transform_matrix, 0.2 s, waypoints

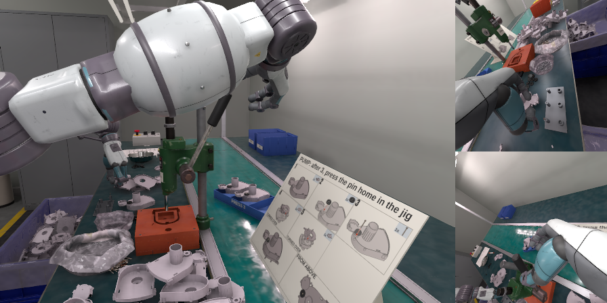R 945 -225 1202, -45 79 -42, 88 31 -36, 72, tips 21 11 153, 30 104 155, 6 104 154. L 602 246 839, -3 2 -100, -50 87 3, 10, tips 24 -36 133, 26 -79 135, 9 -54 93. Base. Camera 724 -904 1231, 26 94 -23, 96 -27 1
right matrix: 0.150 0.881 -0.448 0.945 0.532 0.310 0.788 -0.225 0.833 -0.357 -0.422 1.202; gripper: 0.072; thumb: 0.021 0.011 0.153; index: 0.030 0.104 0.155; middle: 0.006 0.104 0.154
left matrix: -0.868 -0.495 -0.032 0.602 -0.496 0.868 0.021 0.246 0.017 0.034 -0.999 0.839; gripper: 0.010; thumb: 0.024 -0.036 0.133; index: 0.026 -0.079 0.135; middle: 0.009 -0.054 0.093
base: 0.000 0.000 0.000

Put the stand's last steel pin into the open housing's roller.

right matrix: 0.150 0.881 -0.449 0.945 0.535 0.309 0.786 -0.225 0.831 -0.358 -0.425 1.202; gripper: 0.073
left matrix: -0.861 -0.507 -0.043 0.592 -0.508 0.861 0.023 0.254 0.025 0.042 -0.999 0.833; gripper: 0.011; thumb: 0.024 -0.034 0.132; index: 0.027 -0.075 0.134; middle: 0.009 -0.054 0.092
base: 0.000 0.000 -0.001
